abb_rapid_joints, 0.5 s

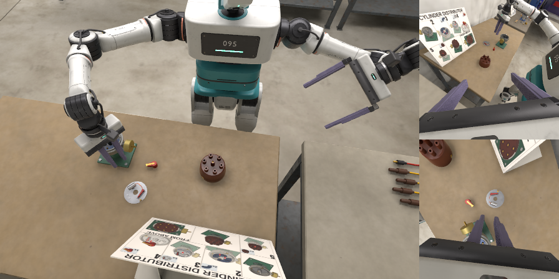R joints 104 51 -95 76 -81 91 -28, 556 -340 144, 10 7 -99, 80 -60 4, 28. L joints 52 73 -8 104 -53 99 -8, 384 285 309, 18 -74 -65, -80 -49 34, 128. Torso joints 380. Camera 883 10 903, -50 -6 -86, -11 99 0
T_ROB_R: MoveAbsJ [104.4,51.1,-94.8,76.5,-81.3,91.3,-27.8], vmax, fine, tool0;
T_ROB_R: g_MoveTo 28.1;
T_ROB_L: MoveAbsJ [51.5,72.8,-7.8,103.6,-52.7,98.7,-8.4], vmax, fine, tool0;
T_ROB_L: g_MoveTo 128.0;
Set_torso [380.2];

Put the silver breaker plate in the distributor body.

T_ROB_R: MoveAbsJ [93.6,45.7,-94.9,67.9,-82.6,77.7,-21.3], vmax, fine, tool0;
T_ROB_R: g_MoveTo 45.6;
T_ROB_L: MoveAbsJ [51.4,72.8,-7.7,103.6,-52.6,98.6,-8.5], vmax, fine, tool0;
